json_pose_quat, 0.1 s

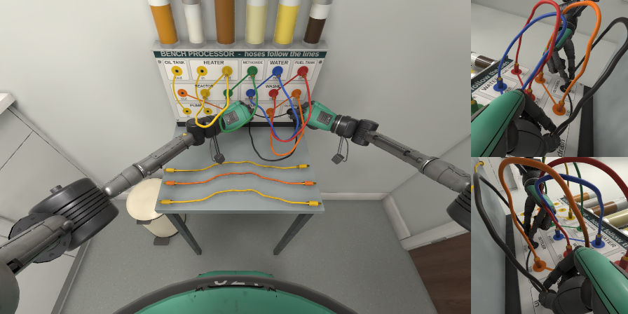R 638 -213 89, 70 38 -60, 5 82 57, 0, tips 15 37 125, 16 57 126, 6 43 74, -10 41 66, -21 39 60. L 637 -47 89, 70 -37 -61, -6 82 -57, 0, tips 15 -36 125, 16 -56 127, 6 -44 74, -10 -40 66, -21 -39 60. Base. Head 0 50. Camera 102 0 578, 60 0 -80, 0 -100 0
{"right": {"position": [0.638, -0.213, 0.089], "rotation": [0.355, 0.138, 0.885, 0.268], "gripper": 0.000, "thumb": [0.015, 0.037, 0.125], "index": [0.016, 0.057, 0.126], "middle": [0.006, 0.043, 0.074], "ring": [-0.010, 0.041, 0.066], "little": [-0.021, 0.039, 0.060]}, "left": {"position": [0.637, -0.047, 0.089], "rotation": [0.352, -0.139, 0.887, -0.265], "gripper": 0.000, "thumb": [0.015, -0.036, 0.125], "index": [0.016, -0.056, 0.127], "middle": [0.006, -0.044, 0.074], "ring": [-0.010, -0.040, 0.066], "little": [-0.021, -0.039, 0.060]}, "base": [0.000, 0.000, 0.000], "head": [0.002, 0.873]}

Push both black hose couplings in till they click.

{"right": {"position": [0.638, -0.212, 0.089], "thumb": [0.017, 0.057, 0.117], "index": [0.019, 0.036, 0.117], "middle": [0.006, 0.043, 0.072], "ring": [-0.010, 0.041, 0.064], "little": [-0.021, 0.039, 0.058]}, "left": {"position": [0.638, -0.046, 0.089], "rotation": [0.352, -0.140, 0.887, -0.264], "thumb": [0.018, -0.065, 0.112], "index": [0.022, -0.025, 0.112], "middle": [0.006, -0.044, 0.071], "ring": [-0.010, -0.040, 0.063], "little": [-0.021, -0.039, 0.058]}}
